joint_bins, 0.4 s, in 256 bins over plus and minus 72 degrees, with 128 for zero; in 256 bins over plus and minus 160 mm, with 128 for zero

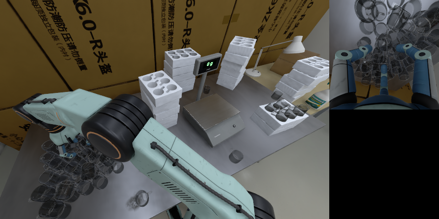R joints -45 45 59 -7 71 -41, 441 448 977, 0 -1 -100, 4 100 -1, 62, tips 0 -39 146, 34 19 146, -34 20 146. Torso joints 257. Base. Head -22 47. Camera 48 179 1505, 63 -26 -73, -38 -93 0

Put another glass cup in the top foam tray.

128 130 130 128 124 126 112 128 128 128 128 128 128 128 128 128 128 128 128 128 128 128
